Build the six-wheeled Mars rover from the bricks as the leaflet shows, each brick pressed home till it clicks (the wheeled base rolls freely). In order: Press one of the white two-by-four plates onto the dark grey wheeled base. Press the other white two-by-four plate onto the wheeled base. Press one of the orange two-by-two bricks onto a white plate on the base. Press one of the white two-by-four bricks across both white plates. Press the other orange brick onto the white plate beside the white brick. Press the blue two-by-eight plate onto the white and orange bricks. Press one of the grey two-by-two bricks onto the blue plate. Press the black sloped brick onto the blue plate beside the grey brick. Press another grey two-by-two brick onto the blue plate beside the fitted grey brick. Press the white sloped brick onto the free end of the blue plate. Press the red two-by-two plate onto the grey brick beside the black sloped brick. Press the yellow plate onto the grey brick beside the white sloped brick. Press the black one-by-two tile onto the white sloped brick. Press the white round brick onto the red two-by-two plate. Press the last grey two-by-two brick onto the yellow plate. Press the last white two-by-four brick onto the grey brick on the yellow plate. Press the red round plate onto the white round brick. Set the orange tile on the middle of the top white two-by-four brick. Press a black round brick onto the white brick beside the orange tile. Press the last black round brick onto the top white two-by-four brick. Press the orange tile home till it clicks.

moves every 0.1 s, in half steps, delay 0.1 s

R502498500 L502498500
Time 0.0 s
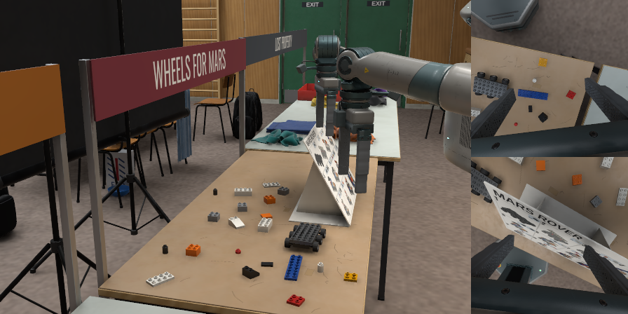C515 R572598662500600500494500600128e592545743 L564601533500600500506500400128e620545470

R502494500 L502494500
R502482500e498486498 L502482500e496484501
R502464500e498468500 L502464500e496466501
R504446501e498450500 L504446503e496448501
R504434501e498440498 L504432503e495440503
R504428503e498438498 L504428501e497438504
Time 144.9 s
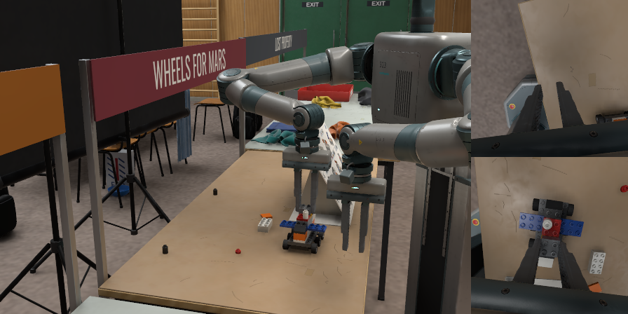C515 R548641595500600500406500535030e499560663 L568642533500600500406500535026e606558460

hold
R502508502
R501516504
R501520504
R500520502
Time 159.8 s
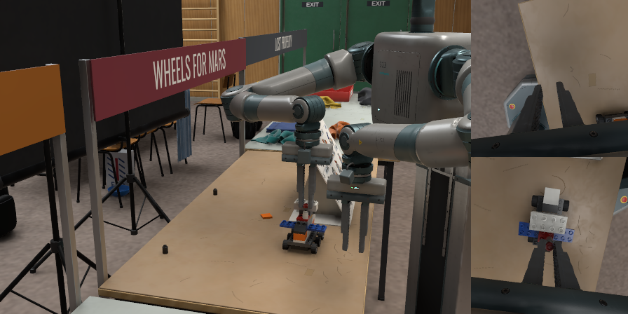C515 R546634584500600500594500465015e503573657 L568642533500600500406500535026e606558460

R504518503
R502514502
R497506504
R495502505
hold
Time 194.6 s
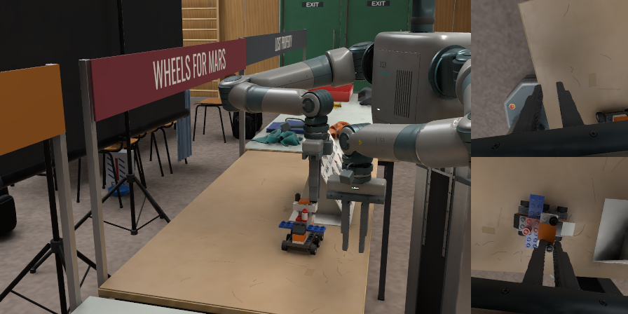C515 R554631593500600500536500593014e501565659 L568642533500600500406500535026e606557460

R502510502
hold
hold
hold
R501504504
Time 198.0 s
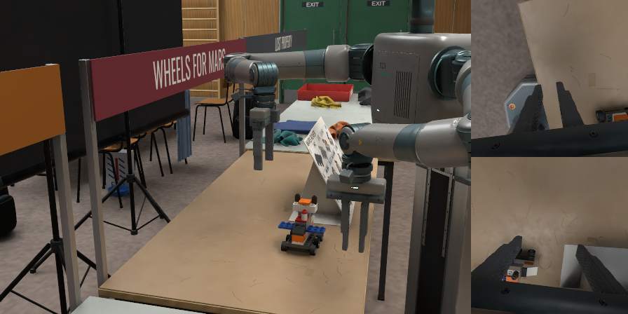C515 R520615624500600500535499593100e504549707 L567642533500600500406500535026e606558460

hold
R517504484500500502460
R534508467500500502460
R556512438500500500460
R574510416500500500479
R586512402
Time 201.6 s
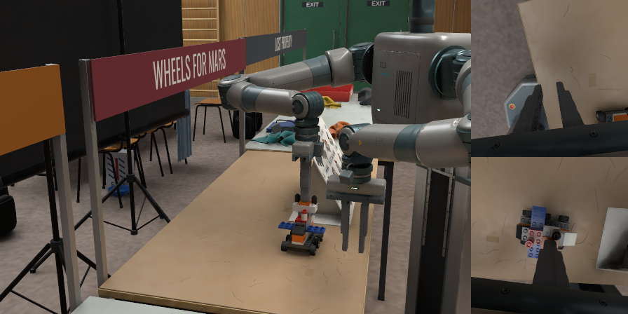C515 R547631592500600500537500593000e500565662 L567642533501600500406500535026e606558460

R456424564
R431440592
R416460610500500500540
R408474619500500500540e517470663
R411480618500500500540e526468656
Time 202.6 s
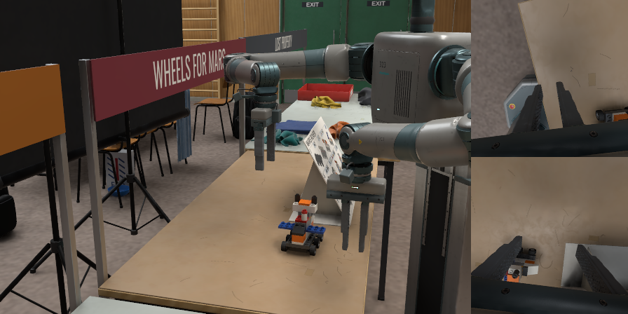C515 R521615624501600500536500593099e503550707 L567642533500600500406500535026e606557460

hold
R502498502500500502500
hold
hold
hold
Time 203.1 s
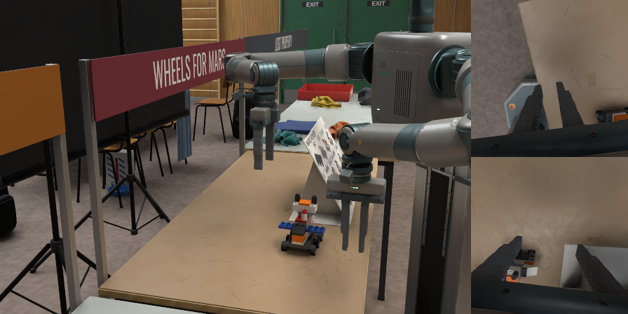C515 R520615625500600500536500593099e504549708 L567642533500600500406500535026e606557460

hold
hold
hold
hold
hold
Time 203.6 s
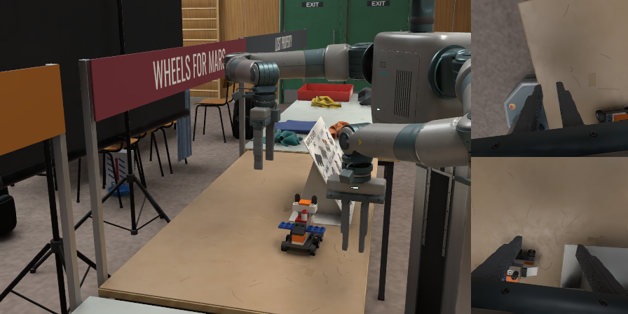C515 R520615625500600500536500593099e504549708 L567642533500600500406500535026e606557460

hold
hold
hold
hold
hold
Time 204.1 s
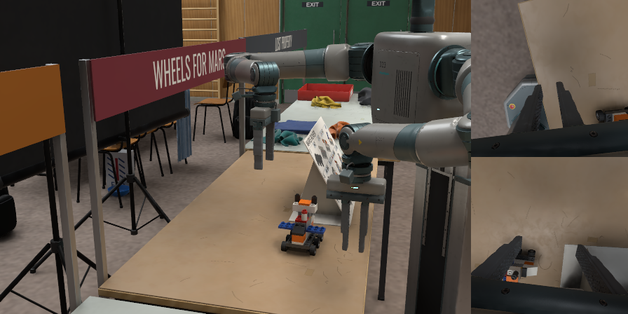C515 R520615625500600500536500593099e504549708 L567642533500600500406500535026e606557460

done
